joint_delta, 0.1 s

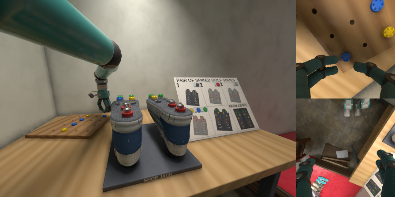R joints 106 60 -48 105 110 -114 -14, 412 -152 347, 0 0 -100, 1 100 0, 126, tips 0 -75 146, 12 74 147, -12 74 147. L joints 91 47 123 53 86 79 18, 394 699 50, 0 0 -100, -16 99 0, 28, tips 0 23 129, 12 -22 131, -12 -22 131. Torso joints 456. Base. Head 46 11. Camera 171 67 256, 68 70 -19, 72 -70 0

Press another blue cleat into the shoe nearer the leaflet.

R500499500500500500500500 L490499506494505494502501t500500500i500500500m500500500 B500500500
